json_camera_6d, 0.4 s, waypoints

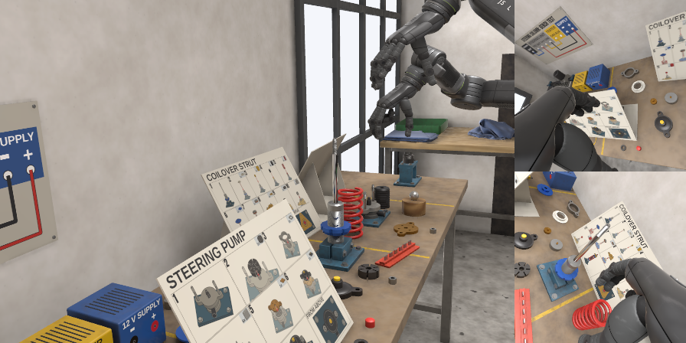R 377 -107 1358, 5 97 23, -99 8 -9, 70, tips 15 4 124, 24 89 126, 7 89 125, -10 40 66, -21 39 60. L 303 -186 1008, 5 97 23, 100 -6 3, 96, tips 15 12 123, 21 -106 124, 4 -106 125, -13 -107 122, -28 -104 102. Base. Camera 567, -5 -97 -23
{"right": {"position": [0.377, -0.107, 1.358], "rotation": [0.105, 0.226, -0.968, -0.993, 0.076, -0.090], "gripper": 0.070, "thumb": [0.015, 0.004, 0.124], "index": [0.024, 0.089, 0.126], "middle": [0.007, 0.089, 0.125], "ring": [-0.010, 0.040, 0.066], "little": [-0.021, 0.039, 0.060]}, "left": {"position": [0.303, -0.186, 1.008], "rotation": [-0.045, -0.225, 0.973, 0.998, -0.059, 0.033], "gripper": 0.096, "thumb": [0.015, 0.012, 0.123], "index": [0.021, -0.106, 0.124], "middle": [0.004, -0.106, 0.125], "ring": [-0.013, -0.107, 0.122], "little": [-0.028, -0.104, 0.102]}, "base": [0.000, 0.000, 0.000]}

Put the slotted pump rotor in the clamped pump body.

{"right": {"position": [0.331, 0.051, 1.305], "rotation": [0.145, 0.224, -0.964, -0.988, 0.083, -0.129], "gripper": 0.070, "thumb": [0.015, 0.004, 0.124], "index": [0.024, 0.089, 0.126], "middle": [0.007, 0.089, 0.125], "ring": [-0.010, 0.040, 0.066], "little": [-0.021, 0.039, 0.059]}, "left": {"position": [0.303, -0.186, 1.008], "rotation": [-0.046, -0.226, 0.973, 0.998, -0.058, 0.033], "gripper": 0.096, "thumb": [0.015, 0.012, 0.123], "index": [0.021, -0.106, 0.124], "middle": [0.004, -0.106, 0.125], "ring": [-0.013, -0.107, 0.122], "little": [-0.028, -0.104, 0.102]}, "base": [0.000, 0.000, 0.000]}
